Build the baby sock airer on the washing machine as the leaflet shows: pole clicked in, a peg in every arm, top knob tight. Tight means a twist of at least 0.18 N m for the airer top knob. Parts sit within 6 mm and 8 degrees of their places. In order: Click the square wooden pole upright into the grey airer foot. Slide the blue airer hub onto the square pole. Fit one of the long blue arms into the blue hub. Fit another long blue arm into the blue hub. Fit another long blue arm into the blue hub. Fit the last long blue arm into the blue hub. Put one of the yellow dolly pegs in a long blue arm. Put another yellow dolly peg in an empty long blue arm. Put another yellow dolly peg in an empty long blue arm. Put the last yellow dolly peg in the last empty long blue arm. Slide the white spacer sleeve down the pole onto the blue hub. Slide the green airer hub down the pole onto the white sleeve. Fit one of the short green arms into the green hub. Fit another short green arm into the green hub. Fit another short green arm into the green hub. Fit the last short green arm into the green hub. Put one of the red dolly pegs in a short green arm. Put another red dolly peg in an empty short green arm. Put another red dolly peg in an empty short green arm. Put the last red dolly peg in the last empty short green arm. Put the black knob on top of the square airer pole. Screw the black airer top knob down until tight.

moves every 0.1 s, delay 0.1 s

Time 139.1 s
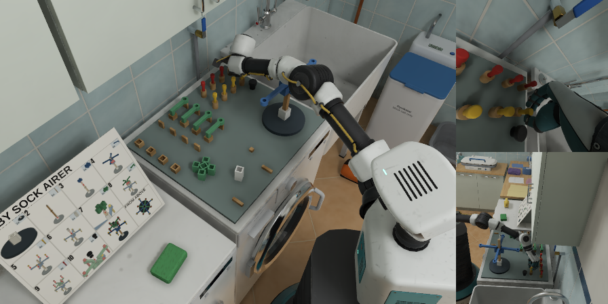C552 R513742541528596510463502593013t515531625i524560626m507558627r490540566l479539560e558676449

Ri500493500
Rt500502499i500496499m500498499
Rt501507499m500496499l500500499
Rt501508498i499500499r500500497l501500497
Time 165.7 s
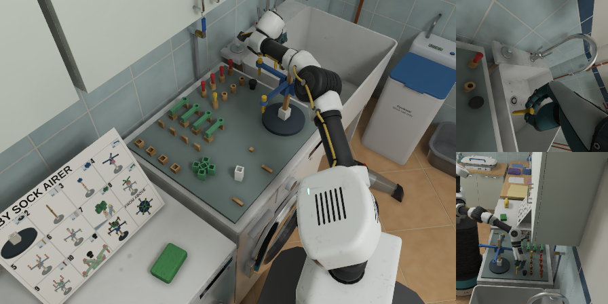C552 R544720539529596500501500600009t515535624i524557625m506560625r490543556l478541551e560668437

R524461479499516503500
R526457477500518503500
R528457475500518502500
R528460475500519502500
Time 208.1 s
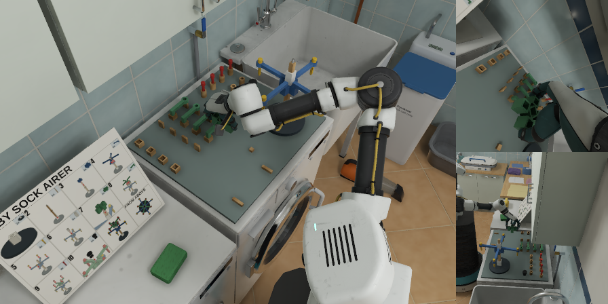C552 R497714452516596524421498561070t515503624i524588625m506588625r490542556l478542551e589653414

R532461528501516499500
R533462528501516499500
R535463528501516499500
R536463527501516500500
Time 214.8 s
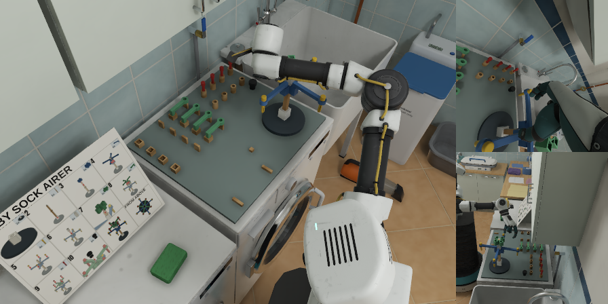C552 R526695488526596514470495595070t515505624i524589625m506590625r490540566l479539559e591654415

R456534485501484498500t500512500i500488500m500488500
R459535484501484498500t500510500i500488500m500488500
R461537482501483498500t500508500i500495500m500494500
R462538481500483498500t500502500i500495500m500495500
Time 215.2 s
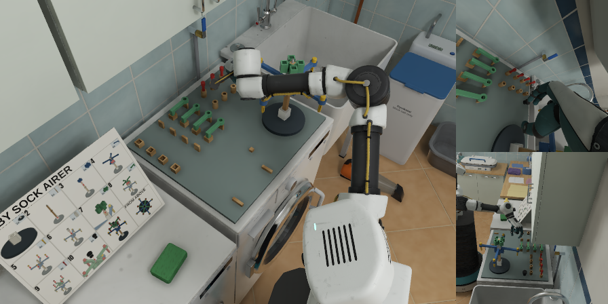C552 R508709483526594520450495587040t515519625i524574626m506575626r490540566l479539559e581651415

R463540480500483498500t500503500
R466539481500483498500t500502499i499497499m500497499
R469539483500483497500t500500499i500499500m500499500
R478532487500486498500t500501500
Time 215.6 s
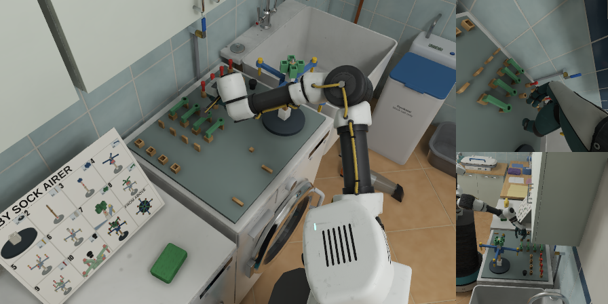C552 R493726476525593527432497573031t515524624i524569625m506570625r490540566l479539559e570651415

R486523491500490499500
R494511495
R499503498500498500500
hold
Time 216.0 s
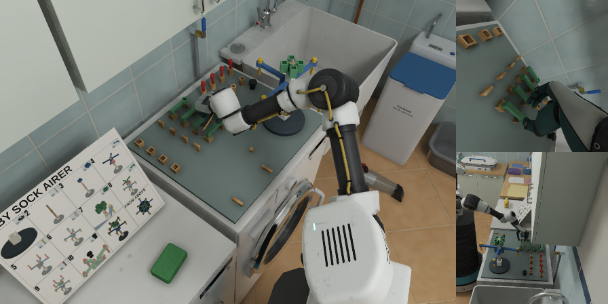C552 R486737472523593530422500562030t515524624i524569626m506570626r490540566l479539559e563654416

hold
hold
R500506499
R500516499
R500521499
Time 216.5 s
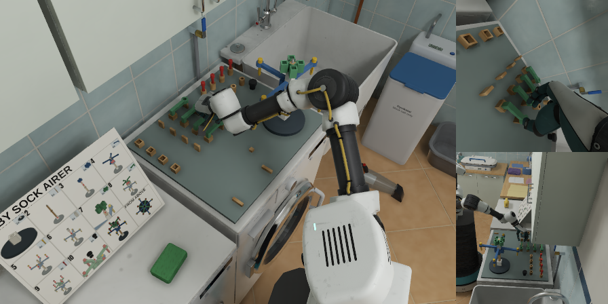C552 R486738472523593530421500562030t515525624i524569626m506569626r490540566l479539559e563654416

R501520499
R501518499
R501514498
R501508498
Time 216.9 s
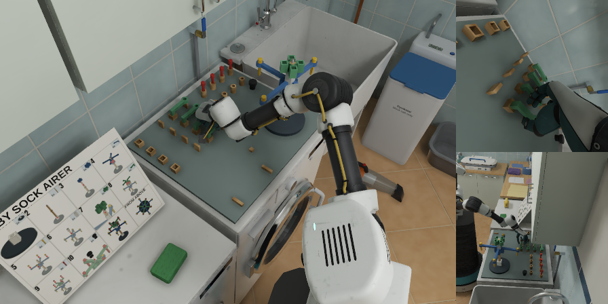C552 R486747472523593530421500562030t515525624i524569626m506569626r490540566l479539559e560658418

hold
hold
hold
Rt500505500i500494500m500494500
hold
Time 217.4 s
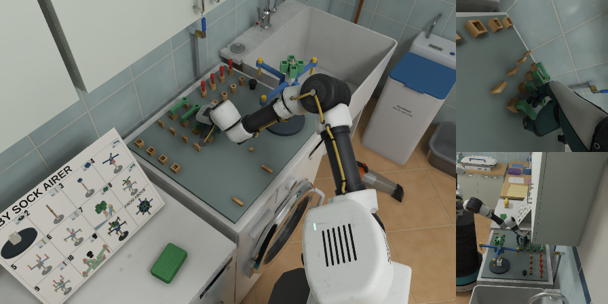C552 R486749472523593530421500562030t515525624i524569626m506569626r490540566l479539559e560660419

Ri500494500m500494500
Rt500504500i500494500m500494500
Rt500504500i500494500m500494500
Rt500504500i500494500m500494500
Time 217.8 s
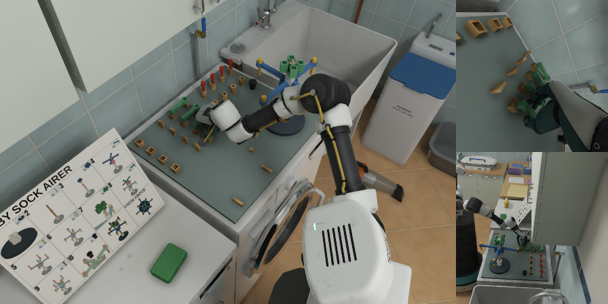C552 R486749472523593530421500562017t515530624i524561626m506562626r490540566l479539559e560660419

Rt500504500i500497499m500494499
Rt500503499i499497499m500498499
Rt500508497i498495498m500497497r500500498l500500498
Rt501512496i498494498m500496497r500500497
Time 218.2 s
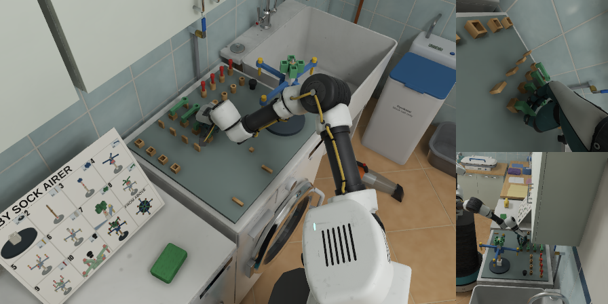C552 R486749472523593530421500562011t515532625i524558626m506557626r490540566l479539559e560660419

R501495499r500500497l500500497
R500490499i499493498m500495498r500500497
R500484499r500500497l501501498
R500480498r500500497l501501498
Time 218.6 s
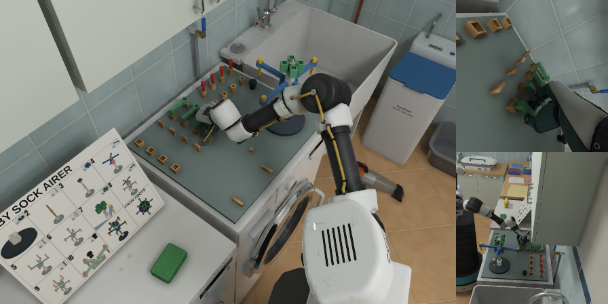C552 R486748472523593530421500562010t515533624i524558626m507558625r490540562l479540556e560659418

R501478498
R501480499r500501497l500500498
R501485499
Rr500501498l500500498
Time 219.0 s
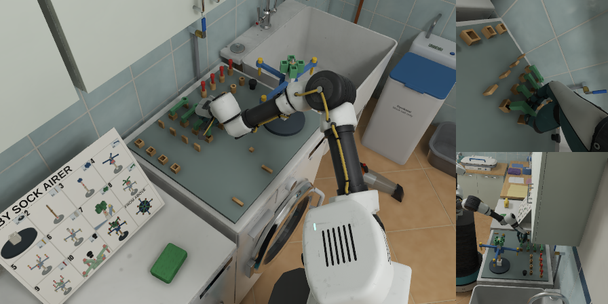C552 R486741472523593530421500562010t515533624i524557626m507558625r490540559l479540554e562656417

hold
Rr499501498l500501498
hold
R501496499
R503490500499499500500m499495498r500502499
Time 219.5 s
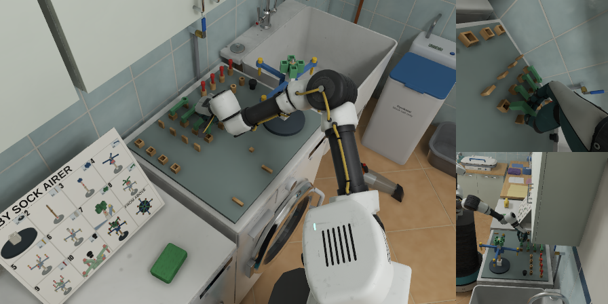C552 R486739472523593530421500562010t515533624i524557626m507558625r490542556l478541551e562655417

R505483503499498499500
R510475507498496499500
R514471511498495498500
R517468514498494498500
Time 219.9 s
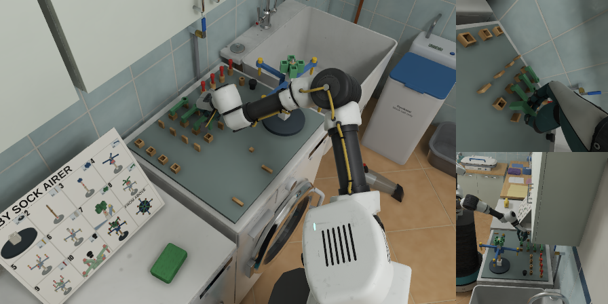C552 R488734474523593529420502559010t515533624i524557626m506558625r490543555l478541551e566654416

R519467515499494498500
R520468516499494498500
R522469517499494498500
R523469517499494498500
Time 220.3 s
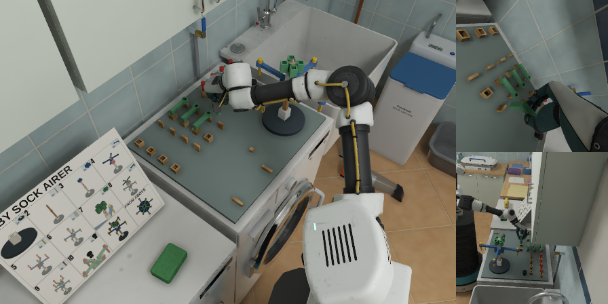C552 R495722481523593529415505552010t515533624i524557626m506558625r490543555l478541551e574652416

R524469517499494499500
R525468517499494499500
R527468517499494499500
R528468516500494499500
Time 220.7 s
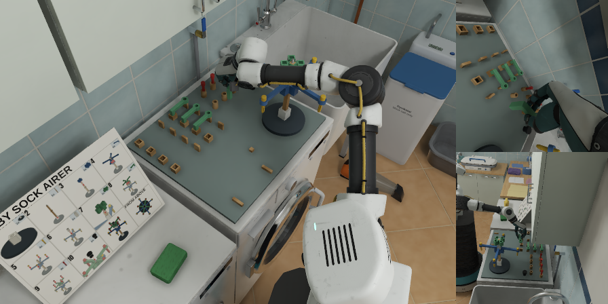C552 R505710489522593529411507545010t515533624i524557626m506558625r490543555l478541551e580652415

R528468516500493499500
R529469516500493499500
R530468515500493500500
R532469513500492500500
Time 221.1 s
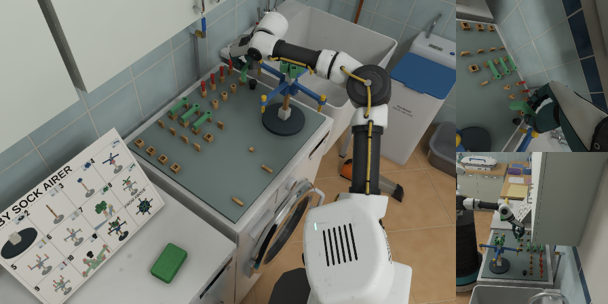C552 R516698496520593530407508536010t515533624i524557626m506558625r490543555l478541551e583650414

R533469512500492500500
R534471511500491501500
R535472509501491501500
R537473505501490502500
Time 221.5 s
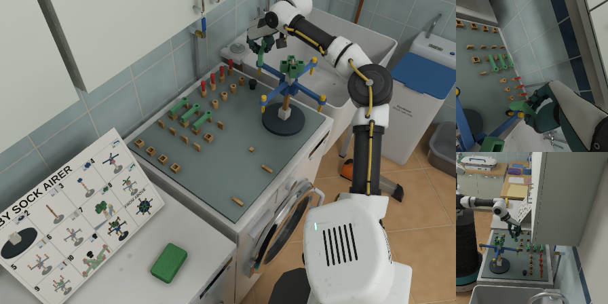C552 R528686503515594532404507525010t515533624i524557626m506558625r490543555l478541551e582649413

R538476502500489502500
R536484499500488503500
R533493497499488503500
R526501496499489502500
